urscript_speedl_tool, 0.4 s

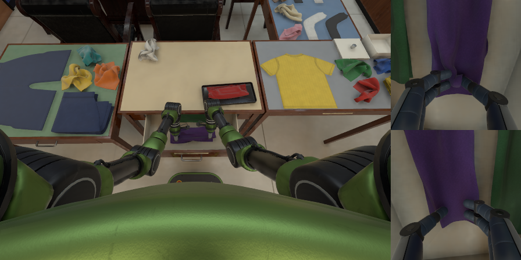R 90 971 365, 0 100 3, -1 -3 100, 28, tips 0 -23 145, 12 22 147, -12 22 147. L -118 971 346, 0 100 3, 0 3 -100, 14, tips 0 15 144, 12 -16 145, -12 -16 145. Base. Head 0 69. Camera 1638, 0 93 36, 100 0 0

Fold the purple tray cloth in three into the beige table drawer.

speedl(in_tool([0.003, -0.004, 0.019, 0.00, 0.00, 0.00]), a=5) # right
rq_move(198) # right
set_thumb([0.000, 0.000, 0.000]) # right
set_index([0.000, 0.000, 0.000]) # right
set_middle([0.000, 0.000, 0.000]) # right
speedl(in_tool([0.002, 0.006, 0.019, 0.00, 0.00, 0.00]), a=5) # left
rq_move(249) # left
set_thumb([0.000, 0.000, 0.003]) # left
set_index([0.000, 0.004, 0.001]) # left
set_middle([0.000, 0.000, 0.002]) # left
set_base([0.000, 0.000, 0.000])
set_head([0.00, 0.00])
